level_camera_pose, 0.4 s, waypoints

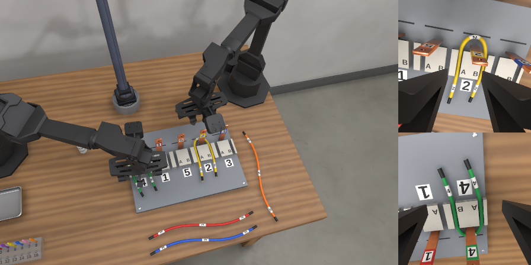R -106 861 338, -3 100 9, -98 -1 -21, 66. L 63 827 506, 0 100 -2, 93 0 38, 30. Camera 999, 7 87 49, 100 -8 0
R474715335497600509402499479066 L516707377500600498593500538030

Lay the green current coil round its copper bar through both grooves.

done
